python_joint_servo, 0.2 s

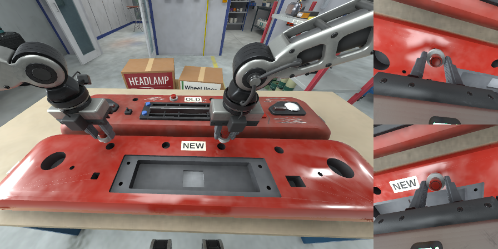R joints 131 29 -128 122 -73 60 -100, 371 -113 55, 13 -1 -99, -3 -100 1, 37. L joints 125 63 -123 125 97 -77 56, 373 250 54, 10 0 -100, -2 -100 0, 37. Torso joints 419. Base. Head 0 45. Camera 120 0 348, 71 0 -71, 0 -100 0
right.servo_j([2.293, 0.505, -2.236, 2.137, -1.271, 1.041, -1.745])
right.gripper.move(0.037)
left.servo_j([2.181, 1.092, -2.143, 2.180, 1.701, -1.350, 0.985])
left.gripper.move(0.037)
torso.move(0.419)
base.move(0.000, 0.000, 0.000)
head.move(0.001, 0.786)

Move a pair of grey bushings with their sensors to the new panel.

right.servo_j([2.243, 0.506, -2.242, 2.161, -1.340, 1.021, -1.694])
right.gripper.move(0.000)
left.servo_j([2.139, 1.104, -2.156, 2.205, 1.652, -1.321, 1.006])
left.gripper.move(0.027)
torso.move(0.420)
